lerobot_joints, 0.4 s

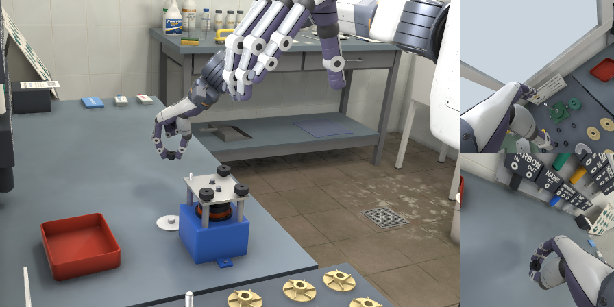R joints 101 78 -125 110 -137 60 -90, 509 -463 74, 0 1 -100, 79 -61 0, 17, tips 15 31 124, 24 62 125, 6 64 125, -10 43 56, -22 42 51. L joints 103 35 -73 101 71 -96 62, 572 116 391, 0 0 -100, -100 0 0, 96, tips 15 12 123, 21 -106 124, 4 -106 125, -13 -107 122, -28 -104 102. Torso joints 741. Base. Camera 819 528 505, -39 -84 -38, -92 39 6
{"right_j1.pos": 101.1, "right_j2.pos": 77.6, "right_j3.pos": -124.7, "right_j4.pos": 109.7, "right_j5.pos": -136.7, "right_j6.pos": 59.7, "right_j7.pos": -90.5, "right_grip.pos": 18, "right_thumb_x.pos": 14.8, "right_thumb_y.pos": 31.1, "right_thumb_z.pos": 123.8, "right_index_x.pos": 23.8, "right_index_y.pos": 62.2, "right_index_z.pos": 125.4, "right_middle_x.pos": 5.6, "right_middle_y.pos": 63.7, "right_middle_z.pos": 125.1, "right_ring_x.pos": -9.9, "right_ring_y.pos": 43.0, "right_ring_z.pos": 55.7, "right_little_x.pos": -21.9, "right_little_y.pos": 42.0, "right_little_z.pos": 51.0, "left_j1.pos": 102.8, "left_j2.pos": 34.7, "left_j3.pos": -72.6, "left_j4.pos": 100.6, "left_j5.pos": 71.1, "left_j6.pos": -96.4, "left_j7.pos": 61.8, "left_grip.pos": 100, "left_thumb_x.pos": 15.1, "left_thumb_y.pos": 12.0, "left_thumb_z.pos": 123.1, "left_index_x.pos": 21.1, "left_index_y.pos": -105.7, "left_index_z.pos": 124.2, "left_middle_x.pos": 4.0, "left_middle_y.pos": -106.2, "left_middle_z.pos": 125.3, "left_ring_x.pos": -12.5, "left_ring_y.pos": -106.9, "left_ring_z.pos": 121.5, "left_little_x.pos": -28.1, "left_little_y.pos": -104.4, "left_little_z.pos": 102.2, "t1.pos": 740.9, "forward.pos": 0.0, "left.pos": 0.0, "turn_left.pos": 0.0}

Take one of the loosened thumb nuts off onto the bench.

{"right_j1.pos": 90.5, "right_j2.pos": 72.7, "right_j3.pos": -122.4, "right_j4.pos": 104.8, "right_j5.pos": -141.8, "right_j6.pos": 60.7, "right_j7.pos": -76.6, "right_grip.pos": 2, "right_thumb_x.pos": 16.3, "right_thumb_y.pos": 46.2, "right_thumb_z.pos": 118.8, "right_index_x.pos": 22.4, "right_index_y.pos": 54.0, "right_index_z.pos": 122.6, "right_middle_x.pos": 6.4, "right_middle_y.pos": 56.4, "right_middle_z.pos": 122.5, "right_ring_x.pos": -10.1, "right_ring_y.pos": 42.6, "right_ring_z.pos": 55.7, "right_little_x.pos": -21.2, "right_little_y.pos": 41.1, "right_little_z.pos": 50.8, "left_j1.pos": 102.9, "left_j2.pos": 34.8, "left_j3.pos": -72.6, "left_j4.pos": 100.7, "left_j5.pos": 71.2, "left_j6.pos": -96.4, "left_j7.pos": 61.9, "left_grip.pos": 100, "left_thumb_x.pos": 15.1, "left_thumb_y.pos": 12.0, "left_thumb_z.pos": 123.1, "left_index_x.pos": 21.1, "left_index_y.pos": -105.7, "left_index_z.pos": 124.2, "left_middle_x.pos": 4.0, "left_middle_y.pos": -106.2, "left_middle_z.pos": 125.3, "left_ring_x.pos": -12.5, "left_ring_y.pos": -106.9, "left_ring_z.pos": 121.5, "left_little_x.pos": -28.1, "left_little_y.pos": -104.4, "left_little_z.pos": 102.2, "t1.pos": 740.8, "forward.pos": 0.0, "left.pos": -0.1, "turn_left.pos": 0.0}
